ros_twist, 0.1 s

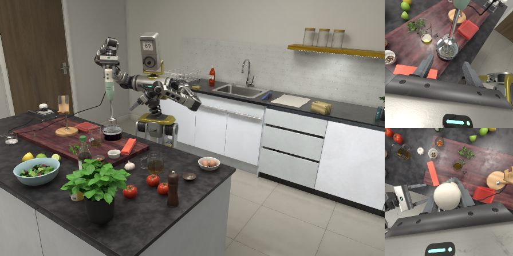R 520 -103 444, 39 7 -92, 15 -99 -1, 44. L 496 43 257, 12 -75 -65, -99 -16 0, 71. Base. Camera 2198 851 831, -91 -22 -36, -25 97 3

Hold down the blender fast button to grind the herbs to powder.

right_twist: {linear: {x: -0.002, y: -0.001, z: -0.013}, angular: {x: 0.00, y: 0.00, z: 0.00}}
right_gripper: {position: 0.034}
left_twist: {linear: {x: 0.000, y: 0.000, z: 0.000}, angular: {x: 0.00, y: 0.00, z: 0.00}}
left_gripper: {position: 0.071}
cmd_vel: {linear: {x: 0.000, y: 0.000}, angular: {z: 0.00}}
